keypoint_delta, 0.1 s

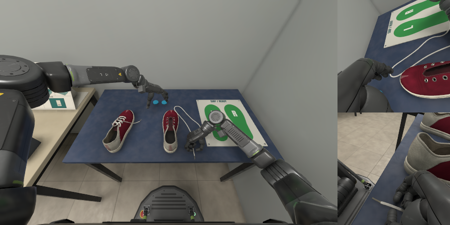R 136 601 240, 2 90 -44, -100 0 -3, 6, tips 18 32 106, 18 61 108, 7 44 74, -10 40 66, -21 39 59. L -63 451 460, 4 100 -8, -88 0 -47, 96, tips 15 13 123, 21 -105 124, 4 -106 125, -13 -107 122, -28 -104 102. Base. Head 0 46. Camera 601, 0 76 65, 100 0 0

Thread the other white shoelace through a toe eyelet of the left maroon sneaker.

R499505499505499501496500501t500500501i500500500m500500500r500500500l500500500 L500500500t500500500i500499500m500500500r500501500l500500500 B500500500
